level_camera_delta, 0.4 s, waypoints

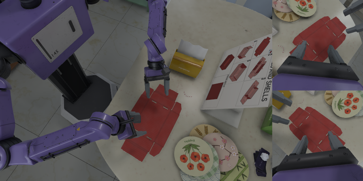R 17 684 161, 59 78 21, 33 0 -94, 70. L 99 684 300, 10 78 -62, -99 -1 -16, 73. Base. Camera 814, 1 91 42, 100 -1 0

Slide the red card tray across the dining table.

R516556514500500500449 L499556486500500499442 B500500500
